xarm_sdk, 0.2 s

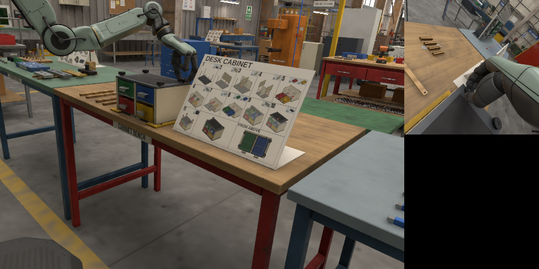R 707 -39 1029, 4 -4 -100, 66 -75 5, 17, tips 20 36 148, 30 72 150, 10 72 150, -13 49 71. Base. Camera 241 -1134 1233, 43 84 -34, 90 -43 6
arm.set_servo_cartesian([706.7, -39.0, 1028.6, 176.9, 0.0, 41.4])
arm.set_gripper_position(128)
arm.move_thumb(19.5, 35.8, 148.0)
arm.move_index(30.1, 72.4, 150.1)
arm.move_middle(10.1, 72.3, 149.5)
arm.move_ring(-13.5, 49.3, 71.2)
base.move(0.0, 0.0, 0.0)

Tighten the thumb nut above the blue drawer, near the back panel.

arm.set_servo_cartesian([706.5, -37.7, 1027.4, 176.9, 0.0, 35.4])
arm.set_gripper_position(18)
arm.move_thumb(24.4, 73.5, 131.4)
arm.move_index(26.8, 51.2, 141.8)
arm.move_middle(7.1, 52.2, 139.7)
arm.move_ring(-13.5, 50.3, 68.2)
base.move(-0.2, 0.0, 0.0)
